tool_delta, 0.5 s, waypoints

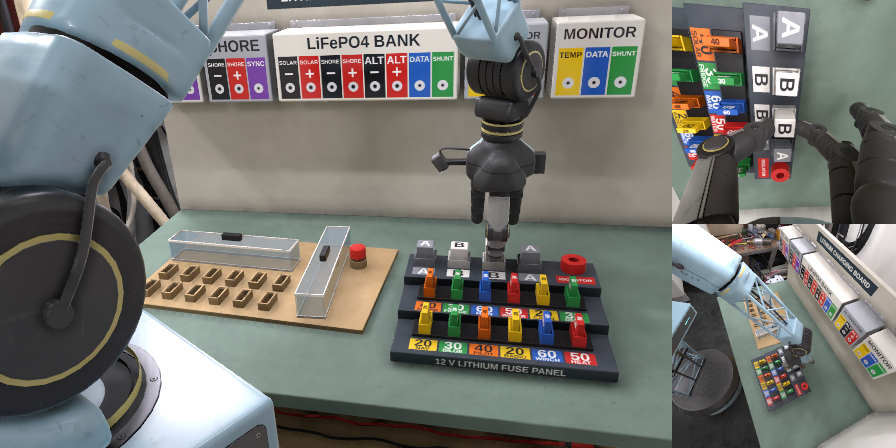R 232 426 847, 1 100 5, 23 -6 97, 20, tips 0 -22 174, 30 94 176, 0 21 177, -30 94 176. Camera 527, -3 41 91, 100 6 0

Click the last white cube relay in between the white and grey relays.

R500499520501500500485t500535482i500500500m500448465r500500500
